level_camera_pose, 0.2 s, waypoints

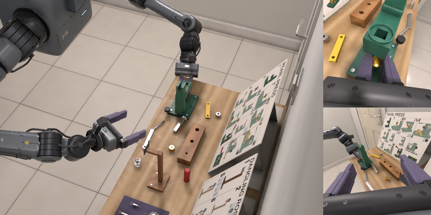R -98 1057 855, 77 21 61, 62 0 -78, 94. L 90 1262 1186, -11 55 -83, -99 0 13, 23. Base. Camera 2114, 0 75 66, 100 0 0
R476764464577521561562500422094 L523816547489555417401500513023 B500500500

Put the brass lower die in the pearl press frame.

L522817545489555417401500513000
